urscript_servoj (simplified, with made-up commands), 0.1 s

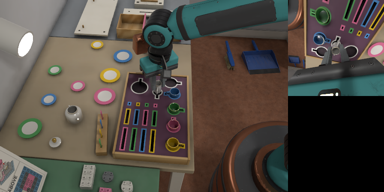R joints 11 -2 118 0 64 47, 592 -102 68, 0 0 -100, 85 53 0, 24. Camera 560 504 731, 8 -64 -77, -99 -12 0
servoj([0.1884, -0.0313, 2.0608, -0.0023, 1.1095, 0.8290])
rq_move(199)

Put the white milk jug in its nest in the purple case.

servoj([0.1893, -0.0257, 2.0728, -0.0022, 1.0916, 0.8281])
rq_move(217)
